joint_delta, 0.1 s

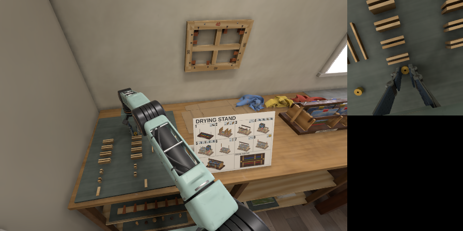R joints -25 77 -6 37 6 66 19, 669 269 36, 0 0 -100, -2 100 0, 22. Torso joints 454. Base. Camera 3 123 747, 74 -11 -67, -15 -99 0

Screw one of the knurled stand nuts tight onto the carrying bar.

R500496500503500501500492 B500500500
